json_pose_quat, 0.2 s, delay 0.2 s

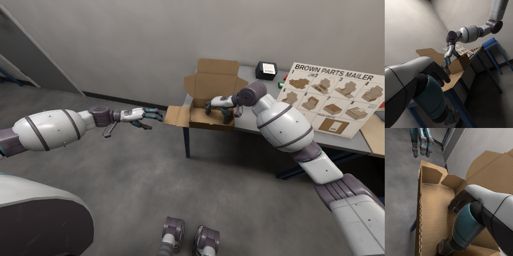R 672 -11 802, 1 0 -100, 42 91 1, 91, tips 21 2 153, 30 112 155, 5 114 154. L 554 319 790, 28 -57 -78, -35 69 -63, 77, tips 22 -9 153, 30 -107 154, 6 -107 154. Base. Camera 200 17 1381, 53 13 -84, 23 -97 0
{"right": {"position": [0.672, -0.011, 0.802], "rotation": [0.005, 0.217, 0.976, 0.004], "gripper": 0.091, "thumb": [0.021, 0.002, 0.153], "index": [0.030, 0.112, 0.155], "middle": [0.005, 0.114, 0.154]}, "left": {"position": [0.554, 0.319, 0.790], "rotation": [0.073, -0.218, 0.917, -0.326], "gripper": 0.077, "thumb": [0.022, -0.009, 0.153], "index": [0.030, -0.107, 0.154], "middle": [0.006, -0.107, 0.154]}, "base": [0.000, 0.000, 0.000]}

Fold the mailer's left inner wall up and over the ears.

{"right": {"position": [0.671, -0.013, 0.786], "rotation": [0.002, 0.216, 0.976, 0.002], "gripper": 0.076, "thumb": [0.021, 0.004, 0.153], "index": [0.031, 0.112, 0.155], "middle": [0.005, 0.112, 0.155]}, "left": {"position": [0.550, 0.330, 0.759], "rotation": [0.087, -0.203, 0.893, -0.393]}}
